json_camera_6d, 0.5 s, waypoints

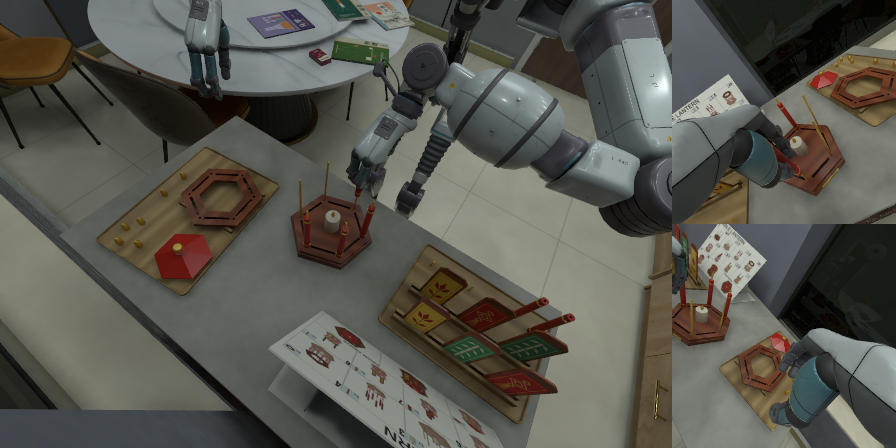R -278 -338 715, -9 52 85, -18 83 -53, 56, tips 21 20 153, 33 96 154, 9 96 154. L 65 -112 714, -12 52 85, 57 -66 49, 5, tips 21 -45 154, 34 -72 155, 9 -68 155. Base. Camera 704, 9 -53 -85
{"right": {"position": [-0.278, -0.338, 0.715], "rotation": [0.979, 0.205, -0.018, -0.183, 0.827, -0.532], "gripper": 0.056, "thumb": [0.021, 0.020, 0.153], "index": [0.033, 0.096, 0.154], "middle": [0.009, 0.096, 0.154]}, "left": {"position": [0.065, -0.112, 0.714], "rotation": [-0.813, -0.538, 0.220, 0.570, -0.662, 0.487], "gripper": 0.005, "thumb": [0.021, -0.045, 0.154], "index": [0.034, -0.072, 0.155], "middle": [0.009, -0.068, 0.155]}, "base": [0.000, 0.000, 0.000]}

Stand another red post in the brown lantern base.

{"right": {"position": [-0.278, -0.339, 0.715], "rotation": [0.979, 0.205, -0.018, -0.183, 0.827, -0.532], "gripper": 0.056, "thumb": [0.021, 0.020, 0.153], "index": [0.033, 0.096, 0.154], "middle": [0.009, 0.096, 0.154]}, "left": {"position": [0.059, -0.077, 0.769], "rotation": [-0.814, -0.539, 0.217, 0.569, -0.661, 0.490], "gripper": 0.000, "thumb": [0.023, -0.050, 0.152], "index": [0.034, -0.068, 0.154], "middle": [0.009, -0.066, 0.154]}, "base": [0.000, 0.000, 0.000]}
